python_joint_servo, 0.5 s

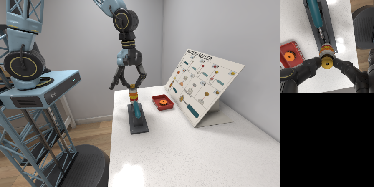R joints -32 18 -37 124 16 43 170, 567 -2 151, 0 1 -100, -99 10 0, 22, tips 0 -24 176, 30 101 174, 0 21 178, -30 95 176. Torso joints 546. Base. Camera 649 -580 404, -7 88 -47, 100 5 -6
arm.servo_j([-0.558, 0.315, -0.645, 2.163, 0.287, 0.742, 2.968])
arm.gripper.move(0.022)
arm.move_thumb(0.000, -0.024, 0.176)
arm.move_index(0.030, 0.101, 0.174)
arm.move_middle(0.000, 0.021, 0.178)
arm.move_ring(-0.030, 0.095, 0.176)
torso.move(0.546)
base.move(0.000, 0.000, 0.000)

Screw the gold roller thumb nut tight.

arm.servo_j([-0.517, 0.308, -0.597, 2.160, 0.257, 0.744, 2.646])
arm.gripper.move(0.026)
arm.move_thumb(0.000, -0.026, 0.176)
arm.move_index(0.030, 0.103, 0.173)
arm.move_middle(0.000, 0.024, 0.178)
arm.move_ring(-0.030, 0.097, 0.175)
